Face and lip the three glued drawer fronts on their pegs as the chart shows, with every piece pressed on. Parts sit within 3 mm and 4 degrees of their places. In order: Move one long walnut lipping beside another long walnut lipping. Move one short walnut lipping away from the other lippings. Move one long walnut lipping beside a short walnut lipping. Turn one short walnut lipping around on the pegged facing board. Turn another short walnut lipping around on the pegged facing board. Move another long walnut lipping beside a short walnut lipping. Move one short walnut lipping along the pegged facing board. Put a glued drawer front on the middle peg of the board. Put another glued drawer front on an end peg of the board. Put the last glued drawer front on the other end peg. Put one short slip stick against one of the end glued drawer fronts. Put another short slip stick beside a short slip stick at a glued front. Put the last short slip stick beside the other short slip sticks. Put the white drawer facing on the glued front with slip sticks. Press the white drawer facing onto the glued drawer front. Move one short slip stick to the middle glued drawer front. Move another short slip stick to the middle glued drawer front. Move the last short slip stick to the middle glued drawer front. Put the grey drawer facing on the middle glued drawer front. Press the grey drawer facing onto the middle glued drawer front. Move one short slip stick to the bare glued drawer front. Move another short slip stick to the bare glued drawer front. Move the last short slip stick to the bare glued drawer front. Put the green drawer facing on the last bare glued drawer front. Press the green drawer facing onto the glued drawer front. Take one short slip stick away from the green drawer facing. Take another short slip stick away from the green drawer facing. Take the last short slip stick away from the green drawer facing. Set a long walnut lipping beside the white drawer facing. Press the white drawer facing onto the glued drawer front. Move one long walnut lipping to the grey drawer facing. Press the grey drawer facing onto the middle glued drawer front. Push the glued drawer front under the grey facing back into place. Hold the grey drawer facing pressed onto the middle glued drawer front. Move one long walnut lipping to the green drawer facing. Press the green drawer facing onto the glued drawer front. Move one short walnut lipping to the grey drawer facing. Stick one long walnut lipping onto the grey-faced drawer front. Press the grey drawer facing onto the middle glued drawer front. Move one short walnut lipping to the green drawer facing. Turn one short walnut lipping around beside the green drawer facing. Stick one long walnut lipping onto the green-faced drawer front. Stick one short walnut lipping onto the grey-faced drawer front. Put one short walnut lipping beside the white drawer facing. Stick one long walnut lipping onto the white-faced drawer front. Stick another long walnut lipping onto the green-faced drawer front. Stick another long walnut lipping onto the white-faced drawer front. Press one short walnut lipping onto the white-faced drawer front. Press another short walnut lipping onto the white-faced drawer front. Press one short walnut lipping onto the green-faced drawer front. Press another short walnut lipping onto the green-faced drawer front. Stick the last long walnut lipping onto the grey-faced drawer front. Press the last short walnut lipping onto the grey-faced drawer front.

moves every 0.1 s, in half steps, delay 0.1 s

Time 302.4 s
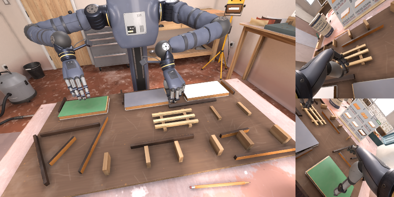C539 R421583375500600499548500412096t514473614i521621614m504622616r488622611l472617592e346535444 L520597367500600500461500592003t515462624i524444625m506444625r490460566l478461559e583541425

hold
hold
hold
hold
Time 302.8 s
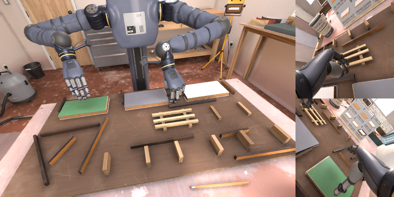C539 R423583374499600500548500412096t514473614i521621614m504622616r488622611l472617592e346536443 L521598366500600500461500592003t515462624i524444625m506444625r490460566l478461559e584541426

hold
hold
Rt501500500
Rt501502502i500497503m501498501r500493503l499500500
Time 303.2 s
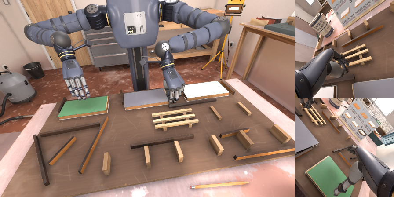C539 R422583375500600500548500412096t514473614i521621614m504622616r488622611l472617592e346535444 L520598367500600500461500592003t515462624i524444625m506444625r490460566l478461559e583541425

Rt503507505i501493506m501493505r500464506l501483511
Rt500512508i502489508m502488508r501427484l504447511
Rt500513507i502488507m502487508r502429459l507426486
Rt502509504i501490504r502456452l505441457
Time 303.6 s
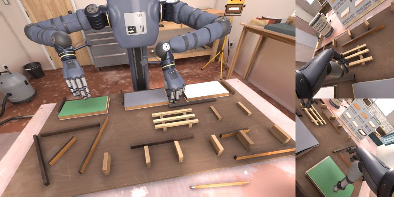C539 R422583375500600500548500412096t515483621i523611622m506611623r488553599l476565605e346535444 L520598366500600500461500592003t515462624i524444625m506444625r490460566l478461559e583541425

Rt500505502r501487471l503474456
Ri500498501m500498501r501498491
Rr501500498l501500496
Rr501500498l501500498
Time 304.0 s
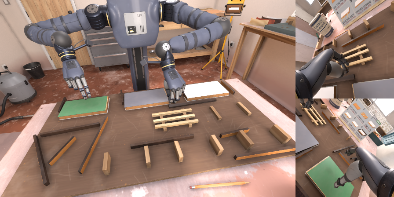C539 R422583375499600500548500412096t515488623i523606624m506607625r490540570l478539562e346535444 L520598366500600500461500592003t515462624i524444625m506444625r490460566l478461559e583541425

R489498496500504500500t500507501i500487501m500492500r500500496l500500498 L509504505500502500500t500507500i500493500m500492500
R468494489500510500500t500511501i500488501m500488500 L526504512500508500500t500516500i500484500m500484500
R441490480500518500500t500512501i500488500m500488500l500500499 L544508523500514500500i500486500m500485500
R419488471500524500500t500513500i500489500m500488500 L560514531500520500500t500511500i500490500
